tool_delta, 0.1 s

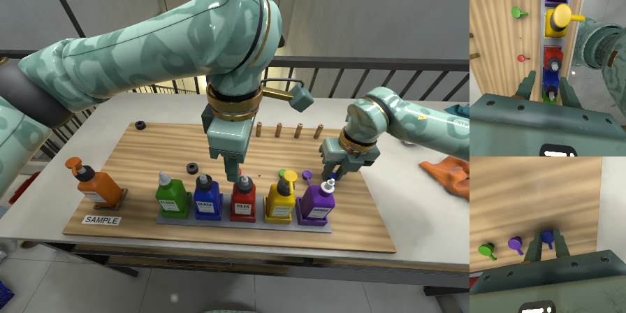R 266 430 294, 0 100 0, 100 0 -7, 23. L 3 272 212, 2 100 0, -23 0 -97, 47. Base. Head 2 50. Camera 465, 0 77 64, 100 0 0

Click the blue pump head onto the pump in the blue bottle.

R501499488500500500489 L447471500501501469501 B500500500
